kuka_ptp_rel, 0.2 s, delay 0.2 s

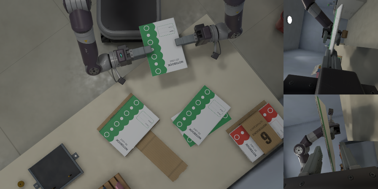R joints -8 67 13 64 -95 -93 -54, 502 97 96, -24 97 0, -1 0 -100, 43. L joints 34 60 12 87 -109 -98 -69, 469 216 98, 23 -97 1, -1 -1 -100, 3. Torso joints 667. Base. Camera 812 63 1362, -11 0 -99, 2 100 0

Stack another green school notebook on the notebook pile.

R: PTP_REL {A1 -0.02, A2 -0.07, A3 0.02, A4 -0.03, A5 -0.08, A6 0.14, A7 -0.33}
R: GRIP(2.9)
L: GRIP(0.0)
